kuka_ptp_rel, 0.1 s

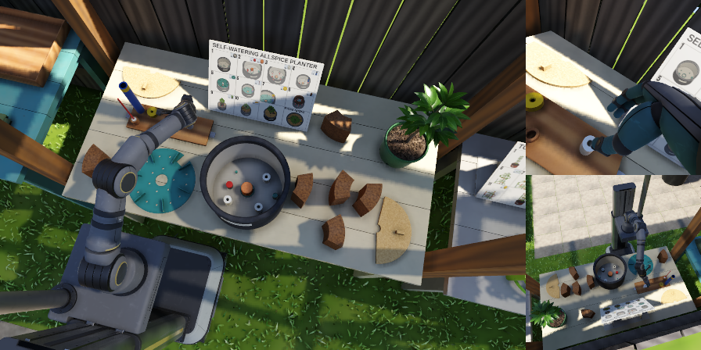R joints -2 55 -18 70 61 37 -41, 654 -2 161, -8 33 -94, 100 0 -8, 42, tips 12 12 105, 18 66 106, 4 67 105. Torso joints 578. Base. Camera 128 -434 1395, 27 7 -96, 23 -97 0

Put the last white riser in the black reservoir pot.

PTP_REL {A1 0.79, A2 2.31, A3 1.12, A4 -1.13, A5 1.42, A6 -1.07, A7 -1.90}
GRIP(41.7)
